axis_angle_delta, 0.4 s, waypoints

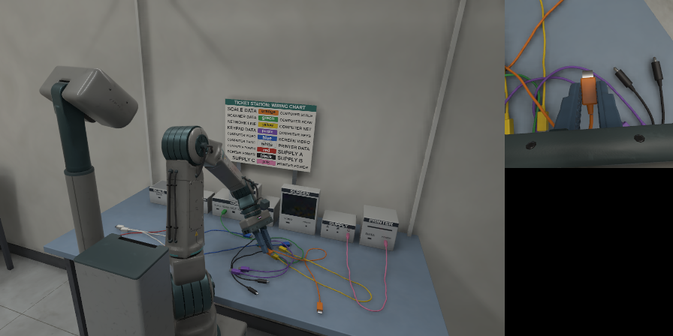R 367 -124 94, -24 -53 -81, -91 41 0, 16. Base. Camera -502 -355 701, 89 30 -33, 33 -94 3

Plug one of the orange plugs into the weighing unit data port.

position: 5.7 16.0 -0.2; rotation: 0.00 0.01 1.00 28.7; gripper: 0.0
base: 0.0 0.0 0.0
